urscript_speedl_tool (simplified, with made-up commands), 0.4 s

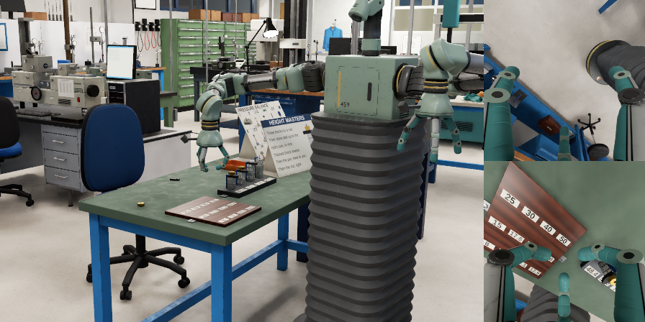R -112 467 1960, 0 100 0, 38 0 92, 44, tips 0 -30 133, 26 15 133, -26 14 132. L 487 278 1405, 0 100 0, -73 0 68, 142, tips 0 82 147, 71 -41 147, -71 -41 147. Base. Camera 582, 0 22 98, 100 -1 0

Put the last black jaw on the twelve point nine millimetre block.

right: speedl(in_tool([0.158, 0.157, 0.044, 0.00, -0.01, -0.52]), a=5)
right: rq_move(177)
right: set_thumb([0.000, 0.000, 0.000])
right: set_index([0.000, 0.000, 0.000])
right: set_middle([0.000, 0.000, 0.000])
left: speedl(in_tool([0.000, 0.001, 0.000, 0.00, 0.00, 0.00]), a=5)
left: rq_move(0)
left: set_thumb([0.000, 0.000, 0.000])
left: set_index([0.000, 0.000, 0.000])
left: set_middle([0.000, 0.000, 0.000])
set_base([0.000, 0.000, 0.000])
